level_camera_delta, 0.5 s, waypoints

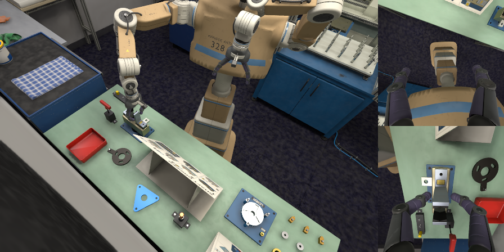R -220 851 647, 0 100 -2, -62 -1 -79, 40, tips 0 -29 146, 0 28 146. L 218 588 674, 0 100 0, -95 0 31, 126, tips 0 75 146, 0 -74 147. Base. Camera 1004, 5 82 57, 100 -6 0

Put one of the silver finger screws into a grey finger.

R501462499500500500501t500500500i500500500 L500500500500500500500 B499500499
